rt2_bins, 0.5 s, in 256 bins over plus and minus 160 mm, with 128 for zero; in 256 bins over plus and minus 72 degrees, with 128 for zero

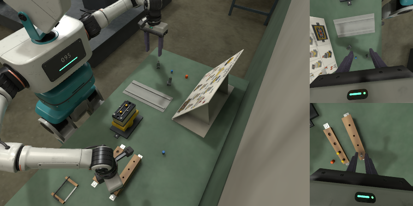R 547 -249 76, 0 0 -100, 87 -50 0, 26. L 345 371 228, 0 0 -100, -100 -1 0, 65. Base. Camera 781 -351 882, -31 52 -80, 86 52 1

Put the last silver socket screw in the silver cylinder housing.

0 128 128 128 128 128 128 255 128 128 128 128 128 128 126 128 128 128
